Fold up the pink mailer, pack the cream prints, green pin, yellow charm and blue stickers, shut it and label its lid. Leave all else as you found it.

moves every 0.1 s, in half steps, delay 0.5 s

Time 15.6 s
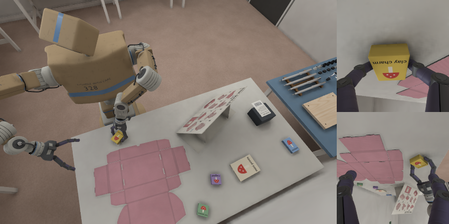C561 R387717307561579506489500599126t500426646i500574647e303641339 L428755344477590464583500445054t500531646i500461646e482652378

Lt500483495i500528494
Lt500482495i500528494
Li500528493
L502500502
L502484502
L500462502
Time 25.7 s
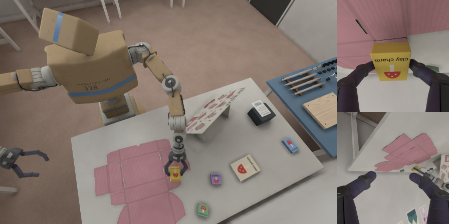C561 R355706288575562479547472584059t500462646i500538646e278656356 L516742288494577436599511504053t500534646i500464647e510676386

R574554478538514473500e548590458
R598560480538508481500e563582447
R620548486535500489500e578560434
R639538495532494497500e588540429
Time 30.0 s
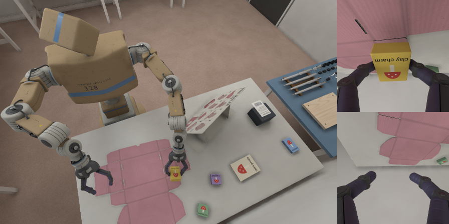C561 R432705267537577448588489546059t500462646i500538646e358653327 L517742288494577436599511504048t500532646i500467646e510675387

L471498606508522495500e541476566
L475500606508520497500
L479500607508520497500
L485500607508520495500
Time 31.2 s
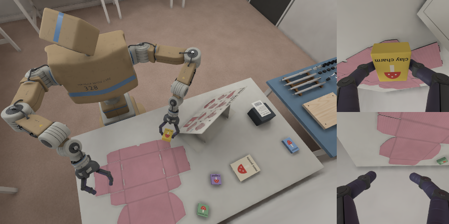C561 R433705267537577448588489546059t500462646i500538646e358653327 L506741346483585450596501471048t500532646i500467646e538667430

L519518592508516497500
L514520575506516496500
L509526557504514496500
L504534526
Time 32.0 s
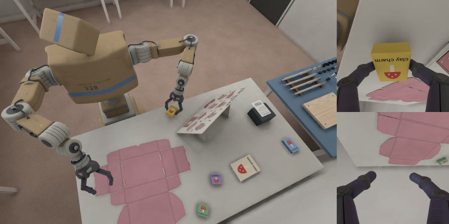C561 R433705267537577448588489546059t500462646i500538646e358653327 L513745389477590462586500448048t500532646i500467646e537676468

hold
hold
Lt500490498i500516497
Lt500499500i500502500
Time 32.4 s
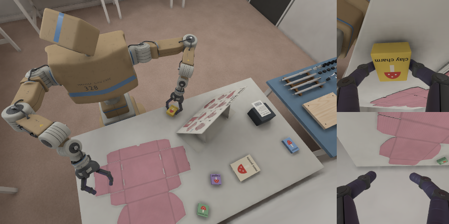C561 R433705267537577448588489546059t500462646i500538646e358653327 L514753392477591464584500446048t500532646i500467646e537677469

Lt500502500i500498500
Lt500504500i500496500
Lt500510500i500491500
Lt500514500i500487500
Lt500510500i500486500
Lt500504500i500489500
hold
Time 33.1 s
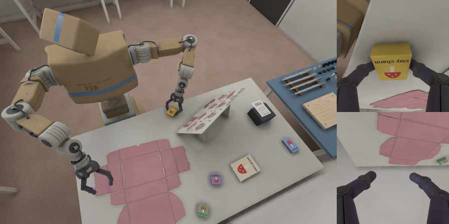C561 R433705267537577448588489546059t500462646i500538646e358653327 L514755393477591464584500446053t500534646i500465646e537677469

Li500501500
Li500504500
hold
Li500503500
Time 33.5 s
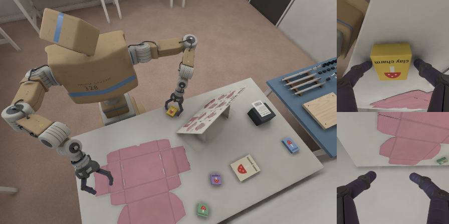C561 R433705267537577448588489546059t500462646i500538646e358653327 L514755393477591464584500446078t500547646i500452647e537677469

Li500503500
hold
Li500501500
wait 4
L496502500
hold
hold
hold
L498478500
L498452500
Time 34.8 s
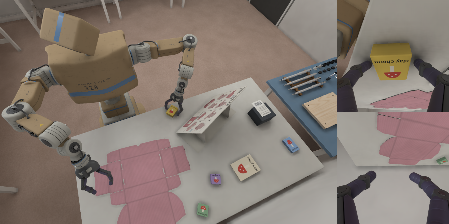C561 R433705267537577448588489546059t500462646i500538646e358653327 L514755393477591464584500446076t500546646i500454646e537677469

L498432502i500501500
L496428496
L487444461498494502500
L476466424498488504500
L472476405496486504500e519456413
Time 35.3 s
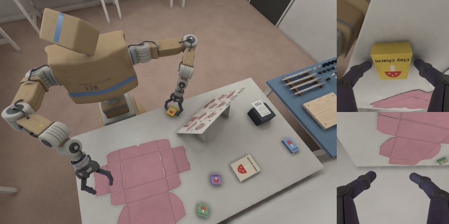C561 R433705267537577448588489546059t500462646i500538646e358653327 L514753392477591464584500446076t500546646i500454646e537677469

L474478404494486504500
L478480402494484505500
L480486398494484505500
L486490401492484505500
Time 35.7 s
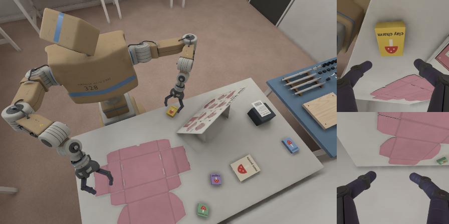C561 R432704267537577448588489546059t500462646i500538646e358653327 L513739389477590463585500448076t500546646i500454646e538675467

R498504502 L490490397490482505500
R498520500 L494494397492482503500e484486420
R496540500500502500500 L498498398492482503500e478490420
R494562498 L502502396492480505500e476500424
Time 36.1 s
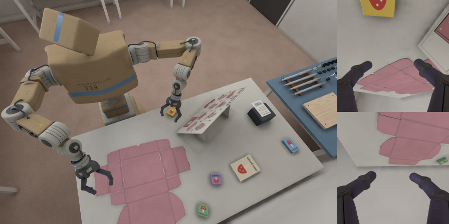C561 R433705267537577448588489546059t500462646i500538646e358653327 L507734367479588458590502457076t500546646i500454646e540666447

R496576498 L506506398492480505500
R496586498 L510510397492480503500
R494586496 L514514399492480503500
R494582496 L520518401492480503500
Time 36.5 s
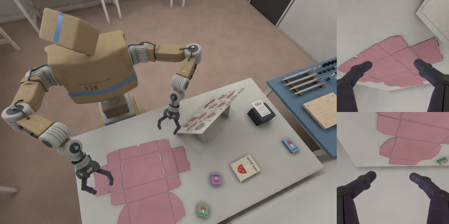C561 R433706267537577448588489546059t500462646i500538646e358654327 L505732345481585452595503469076t500546646i500454646e537662429

R496576498 L524522404492480503500
R496564500 L529526410490480503500
R496552500 L533528416492482503500
R496528500 L534526431492484501500
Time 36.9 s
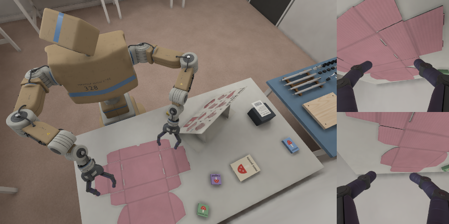C561 R432722266536577447589489545059t500462646i500538646e357663324 L506733322485582445598506482076t500546646i500454646e531663412

R498510500 L528524446494486500500
L518514471496492500500
hold
hold
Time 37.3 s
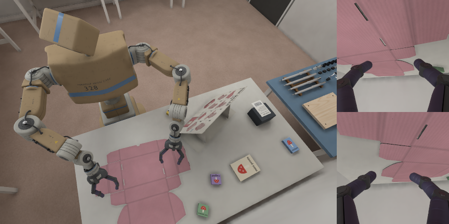C561 R431738265536577447589489545059t500462646i500538646e357673323 L511737300490579440599510496076t500546646i500454646e521669396

hold
hold
hold
L500502504
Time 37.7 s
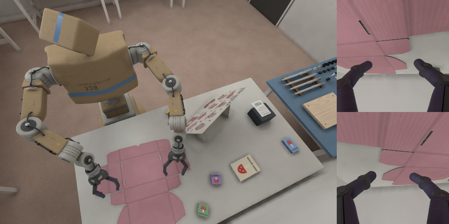C561 R431742265537577447589489545059t500462646i500538646e357675323 L515742288493577437599512504076t500546646i500454646e510676386

L502502506
hold
hold
L498500502
hold
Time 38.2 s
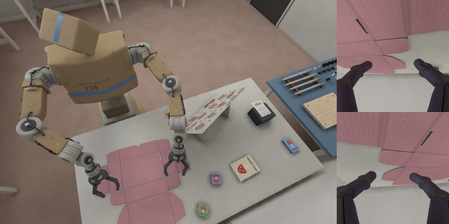C561 R431742265537577447589489545059t500462646i500538646e357675323 L516742288494577436599511504076t500546646i500454646e510676386

R494510502 L500510504t500496500i500505500
R488528499 L500528504
R482542499 L498542504i500505500
R482546499e490520499 L496548504t500495500i500504500
R486546499 L498544506t500498500i500504500
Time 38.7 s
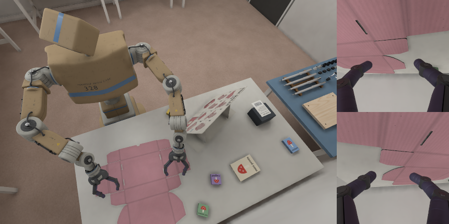C561 R431742265537577447589489545059t500462646i500538646e357675323 L516742288494577436599511504076t500546646i500454646e510676387

R494536502 L498536504t500492499i500512499
R493526511 L489524509500498500500t500497500i500505500
R490510521498498500500 L472512522500498500500t500499500i500499500
R484508529 L461510531e534490523
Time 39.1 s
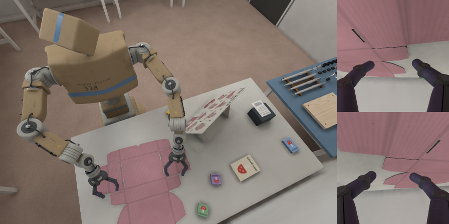C561 R429748264536577447589489545059t500462646i500538646e355678323 L516749288494577436599511504067t500543646i500459646e510679386

R478508528502498500500t500499501 L461510533502498502500
R470506526 L461510535
R468508527502496500500t500498501 L463510537502498504500
R466508529 L461510541502498504500
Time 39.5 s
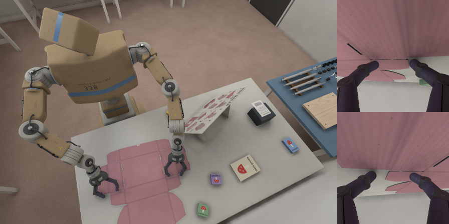C561 R427754265537576447589489545059t500462645i500538646e354682323 L515754289495576435599511505055t500538646i500467646e509683386

R465508531504498500500t500497500 L460510543502496504500
R463508533504496498500 L458510547t500497500
R465508535 L460510549504496504500t500496501
R465508537502496500500t500497501e464496501 L462510553
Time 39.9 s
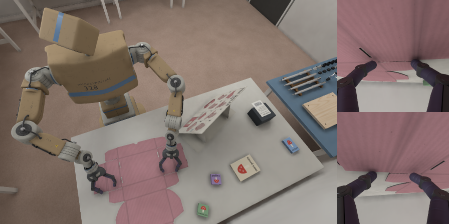C561 R422754271537576447588490547058t500463646i500538646e347681322 L508754295497576435599510507061t500541646i500463646e516681392

R469508540504496500500t500497501e468496501 L464510553504496504500
R471508540504496500500e466498501 L463510555504496504500t500497500
R473508540504494500500e468502503 L465510555502496504500
R473510542e470502504 L467510556502496502500
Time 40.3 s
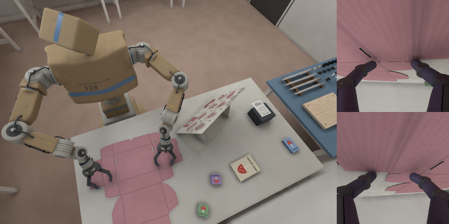C561 R416754277539576448586489549059t500462646i500538646e338681321 L500754304499576434599510509061t500540646i500463646e521680397

R475510540502496498500e470500504 L470510554504496502500
R477510540e474502504 L472510552504496504500e504498506
R479510540504496500500t500500501 L472510550
R479510540t500501500 L476510546502498504500t500499500
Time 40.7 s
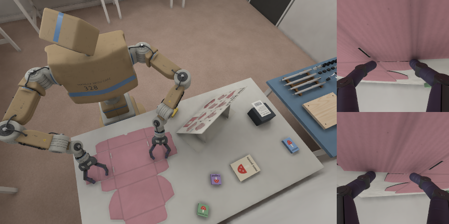C561 R410754283540576449585490552061t500461646i500538646e330680321 L494754313500576435599510512059t500538647i500463646e525680401

R479510540 L476510544
R483510537 L478510542504498502500t500500499
R485510533504498498500t500501500 L481510537504498502500
R488508525 L488510527t500501500
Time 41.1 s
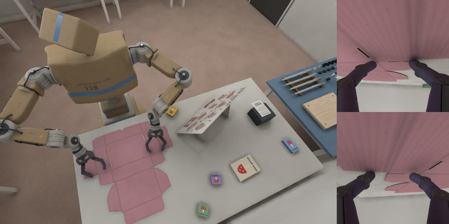C561 R405754292542575450583490555062t500460646i500538646e324679322 L488754325503576435598510515058t500537646i500463646e526680403

Rt500502500 L493508515
R499510508
Lt500501501
Lt500501501
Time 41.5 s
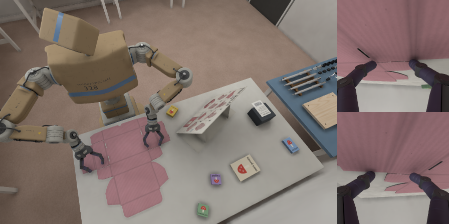C561 R401754299542576450582491556061t500460646i500538646e321679323 L484754333504576435598510517058t500537646i500463646e527680404

Rt500502500 B496501500
L498510506 B484503500
Lt500502501 B469505500
B456507499
Rt500502500 B451508499
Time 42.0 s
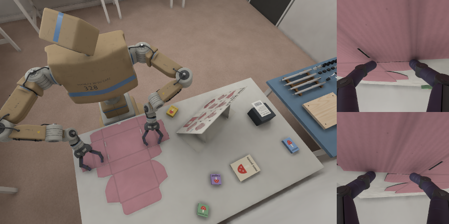C561 R400754301543576451582490556061t500461646i500538646e319680323 L483754335504576435598510517059t500538646i500463646e527680404

B453508499
R500508504 Lt500501500 B461507499
B474505500
Rt500501501
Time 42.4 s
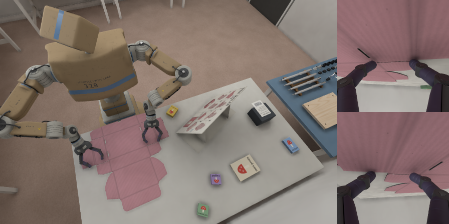C561 R399754308543576451582491557060t500461646i500538646e318679330 L481754342504576435598510517059t500538646i500463646e525680411

hold
hold
hold
R500502502500500500500 L500502502500500500500
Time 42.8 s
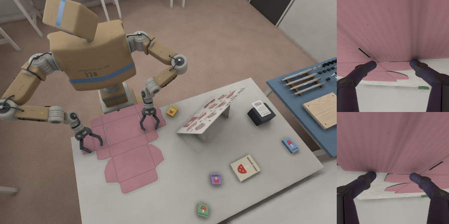C561 R394754328543576451582490556059t500462646i500538646e313680350 L477754361503576435598510516060t500539646i500463646e521680430

Rt500499500
Re498500502 Le502500504
R500504502t500498500e496498504 L500504502e502498506
Re496496504 Le502496506
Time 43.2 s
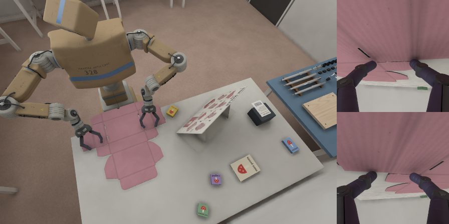C561 R393754331542576451582490556058t500463646i500538646e313679352 L476754364504576435598510517060t500539646i500463646e521680433

Re498494506 Le499494508
Rt500498500e498492506 Le499492508
Re498490506 Le499490508
Rt500497500e498488506 Le497490508
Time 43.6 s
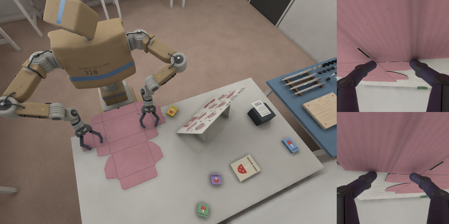C561 R393754331542576451582491556059t500463646i500538646e313679352 L476754364504576435598509517059t500538646i500463646e520680432

Re499486508 Le497488508
Rt500497501e501486508 Le495486508
Re501484508 Le494484505
Re503484508 Le494484504
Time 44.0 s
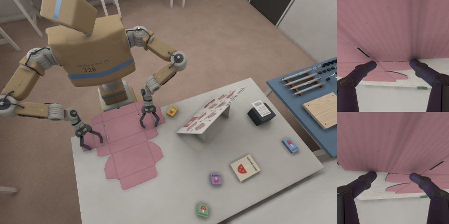C561 R393754331542576451582491556059t500463646i500538646e313677353 L476754364504576435598509517060t500538646i500463646e520678433

Re504486506 Le494484504
R500502500e505486506 Le492486503
Re505486506 L498502502e492486501
Re506488504 Le494488502
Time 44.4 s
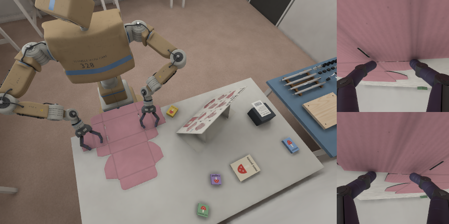C561 R394754331542576451582490556060t500462646i500538646e313674355 L476754364504576435598509517060t500539646i500463646e519675434

R498502502t500498500e504490502 Lt500501500e496490500
Re502494502 Le496494500
hold
hold
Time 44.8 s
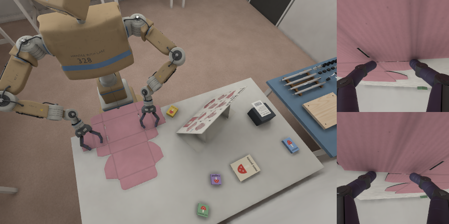C561 R394754331542576451582491556060t500461646i500538646e314671356 L476754364504576435598509517059t500538646i500463646e517671435

hold
R503490492 L504490500t500501500
R505484484502500498500 L508482497500500502500
R507496485t500500499 L517486491500500504500
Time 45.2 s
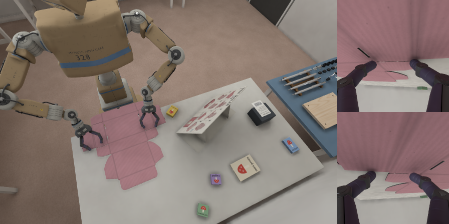C561 R393754331542576451582490556060t500461646i500538646e315668357 L476754364504576435598509517060t500539646i500463646e516669435

R505514490t500502499 L521498490t500499500
R502514496 L515512493
Rt500501500 L504518498
L500514502
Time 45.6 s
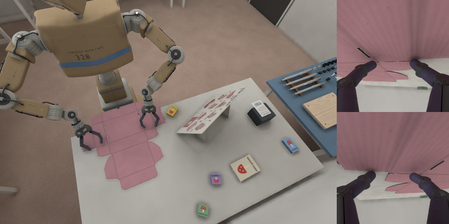C561 R394754330542576451582491556061t500460646i500538646e315668357 L477754364504576435598509517060t500539646i500463646e516668435

R500502504t500500501 L498504502
R503502510 L492504505
R505504516 L483504509
R501504518 L483504511
